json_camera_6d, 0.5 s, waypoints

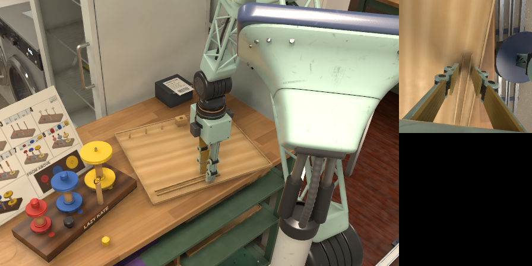R 26 124 1422, -3 79 62, 46 56 -69, 35. Base. Camera 1012, 4 -79 -62
{"arm": {"position": [0.026, 0.124, 1.422], "rotation": [0.887, -0.261, 0.381, 0.460, 0.559, -0.690], "gripper": 0.035}, "base": [0.000, 0.000, 0.000]}

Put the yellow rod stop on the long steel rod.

{"arm": {"position": [0.026, 0.132, 1.428], "rotation": [0.886, -0.260, 0.383, 0.462, 0.560, -0.688], "gripper": 0.035}, "base": [0.000, 0.000, 0.001]}
